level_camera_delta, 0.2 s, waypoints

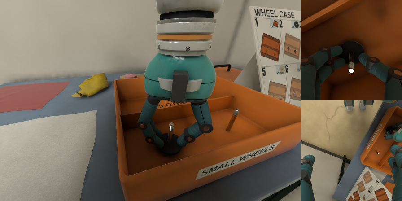R 189 -146 -18, 0 100 0, -71 0 71, 126, tips 0 -75 146, 12 74 147, -12 74 147. L 37 162 144, 1 100 1, 98 0 -19, 25, tips 0 21 144, 12 -24 147, -12 -19 146. Base. Head 45 30. Camera 196, 0 50 87, 100 0 0

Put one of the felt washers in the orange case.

R500500500 L500505500500500500485t500496499i500506499m500501499 B500500500
